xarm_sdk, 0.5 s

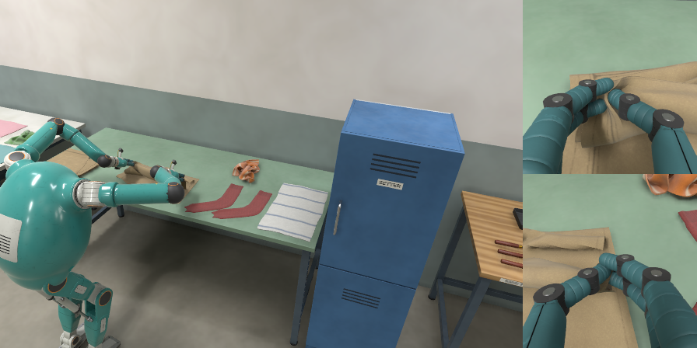R 614 -280 919, 83 1 -56, 1 -100 0, 0, tips 0 -7 144, 12 -3 145, -12 3 146. L 662 119 875, 87 3 -49, 3 -100 0, 0, tips 0 6 144, 12 -4 147, -12 -10 142. Base. Camera -878 -1402 2030, 79 34 -51, 42 -91 5
right.set_servo_cartesian([614.0, -280.1, 918.6, -179.5, -56.2, 0.1])
right.set_gripper_position(0)
right.move_thumb(0.0, -7.3, 143.5)
right.move_index(11.5, -2.7, 145.2)
right.move_middle(-11.5, 3.4, 146.3)
left.set_servo_cartesian([662.5, 118.8, 874.7, -179.4, -60.9, 1.2])
left.set_gripper_position(0)
left.move_thumb(0.0, 5.9, 144.0)
left.move_index(11.5, -4.3, 147.4)
left.move_middle(-11.5, -10.1, 142.3)
base.move(0.0, 0.0, 0.0)

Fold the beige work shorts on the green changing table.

right.set_servo_cartesian([652.4, -273.0, 979.6, -179.5, -56.2, 1.6])
right.move_thumb(0.0, 1.5, 139.6)
right.move_index(11.5, -10.1, 142.0)
right.move_middle(-11.5, -5.6, 141.8)
left.set_servo_cartesian([692.5, 123.7, 903.9, -179.9, -59.8, 3.1])
left.move_thumb(0.0, -19.2, 126.8)
left.move_index(11.5, 23.0, 132.1)
left.move_middle(-11.5, -0.9, 137.8)
base.move(0.2, -0.1, 0.0)
